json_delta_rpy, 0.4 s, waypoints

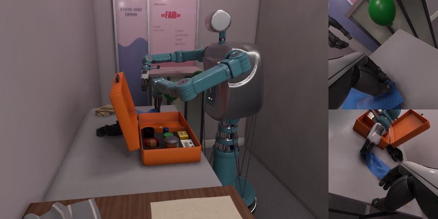R 509 -312 928, 0 0 -100, 35 94 0, 34, tips 15 22 125, 21 71 126, 4 72 125. L 447 -95 839, 0 0 -100, -7 100 0, 0, tips 14 -34 126, 21 -48 125, 4 -48 126. Base. Camera 621 1407 1340, -13 -94 -31, -99 14 0

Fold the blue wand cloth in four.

{"right": {"position": {"x": 0.0, "y": 0.0, "z": -0.2}, "thumb": {"thumb_x": 0.0, "thumb_y": -0.7, "thumb_z": -0.6}, "index": {"index_x": 0.3, "index_y": 0.8, "index_z": 0.6}, "middle": {"middle_x": 0.0, "middle_y": 0.1, "middle_z": 0.0}}, "left": {"position": {"x": 0.7, "y": 21.5, "z": 33.6}, "rotation": {"roll": 0.0, "pitch": 0.1, "yaw": 0.0}, "thumb": {"thumb_x": 1.8, "thumb_y": -17.3, "thumb_z": -5.5}, "index": {"index_x": -0.8, "index_y": 6.6, "index_z": -2.8}, "middle": {"middle_x": 0.0, "middle_y": 4.6, "middle_z": -2.5}}, "base": {"forward": 0.0, "left": 0.3, "turn_left": 0.0}}
